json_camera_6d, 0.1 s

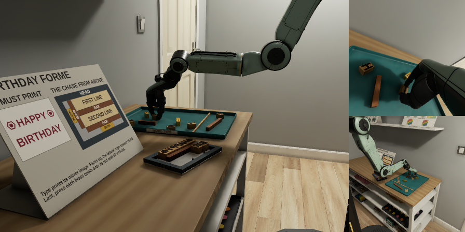R -77 -11 1339, -2 96 28, -64 -23 74, 12, tips 19 35 149, 20 80 150, 8 53 87, -13 48 78. Base. Camera 349, 0 -97 -24
{"arm": {"position": [-0.077, -0.011, 1.339], "rotation": [-0.770, 0.158, -0.618, -0.637, -0.227, 0.737], "gripper": 0.012, "thumb": [0.019, 0.035, 0.149], "index": [0.020, 0.080, 0.150], "middle": [0.008, 0.053, 0.087], "ring": [-0.013, 0.048, 0.078]}, "base": [0.000, 0.000, 0.000]}

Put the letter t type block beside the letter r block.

{"arm": {"position": [-0.077, -0.013, 1.339], "rotation": [-0.770, 0.158, -0.618, -0.637, -0.227, 0.737], "gripper": 0.000, "thumb": [0.021, 0.044, 0.147], "index": [0.022, 0.071, 0.148], "middle": [0.008, 0.053, 0.083], "ring": [-0.013, 0.048, 0.075]}, "base": [0.000, 0.000, 0.000]}
